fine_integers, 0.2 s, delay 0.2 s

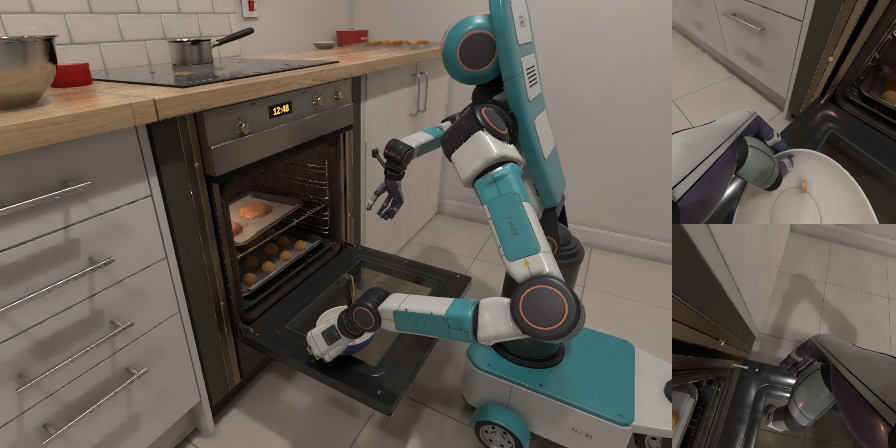R 530 -117 165, 43 47 -77, -20 -79 -58, 54, tips 15 13 122, 21 82 123, 4 82 123, -13 83 119, -27 84 106. L 402 389 53, 42 -54 -73, -52 -80 29, 0, tips 15 -44 119, 22 -56 121, 3 -59 123, -12 -53 118, -27 -55 107. Camera -60 1005 734, 50 -75 -44, -84 -55 -3
52961,-11730,16522,-24839,4292,-4833,5436,1452,1265,12209,2133,8190,12334,367,8210,12263,-1258,8255,11921,-2735,8409,10578,40214,38920,5288,24859,-5948,7925,0,1480,-4429,11950,2249,-5556,12133,290,-5871,12326,-1232,-5333,11787,-2696,-5534,10719

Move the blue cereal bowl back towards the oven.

52970,-11714,16523,-24841,4291,-4831,5473,1455,1239,12208,2129,8212,12332,371,8224,12263,-1233,8219,11918,-2738,8373,10567,40429,38819,5198,24858,-5946,7919,0,2278,-7529,9949,1960,-3632,11360,518,-3985,11303,-1168,-5076,11694,-2686,-5539,10735
